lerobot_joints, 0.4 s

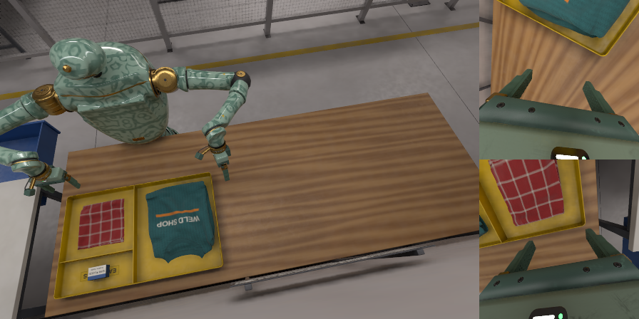R joints 104 69 -91 133 120 -106 -82, 401 -279 183, 14 0 -99, -2 -100 -1, 99. L joints 58 83 -44 122 103 -95 -13, 459 403 183, 38 2 -93, -91 -18 -37, 100. Torso joints 289. Base. Camera 867 420 1137, -42 6 -91, 20 98 -3
{"right_j1.pos": 104.4, "right_j2.pos": 69.4, "right_j3.pos": -91.0, "right_j4.pos": 132.5, "right_j5.pos": 120.3, "right_j6.pos": -106.3, "right_j7.pos": -81.9, "right_grip.pos": 90, "left_j1.pos": 57.5, "left_j2.pos": 83.2, "left_j3.pos": -43.9, "left_j4.pos": 122.4, "left_j5.pos": 103.1, "left_j6.pos": -94.9, "left_j7.pos": -12.9, "left_grip.pos": 91, "t1.pos": 289.3, "forward.pos": 0.0, "left.pos": 0.0, "turn_left.pos": 0.0}

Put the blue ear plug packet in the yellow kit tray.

{"done": true}
